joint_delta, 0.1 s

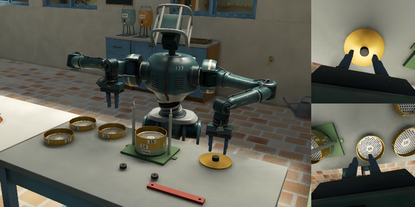R joints 113 69 -97 134 107 -93 77, 312 -239 180, 0 3 -100, -19 -98 -3, 32. L joints 89 65 -96 109 87 -84 35, 425 305 63, 0 0 -100, -16 -99 0, 55. Torso joints 384. Base. Camera 1784 341 727, -92 -22 -32, -24 97 3

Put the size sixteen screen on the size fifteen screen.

R454609480518436507318500 L500500500500500500501500 B500500500
